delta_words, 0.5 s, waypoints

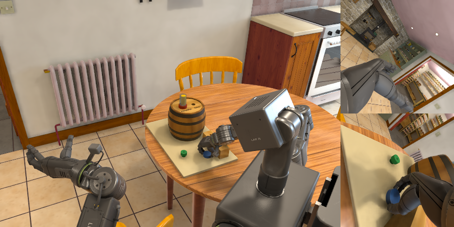R 178 920 1120, 18 95 25, -82 0 58, 36, tips 12 14 105, 20 62 105, 5 63 105, -8 34 55, -18 33 50. L -300 475 614, -43 -11 90, 90 -3 43, 81, tips 13 10 103, 18 -89 104, 3 -89 105, -11 -90 102, -24 -88 86. Base. Camera 949, 0 53 85, 100 0 0

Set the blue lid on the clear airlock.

R left 1 up 23 away 2 close 17t502517497i499492498m500492497r500500496l501501497 L right 0 tipaway 0 B500500500
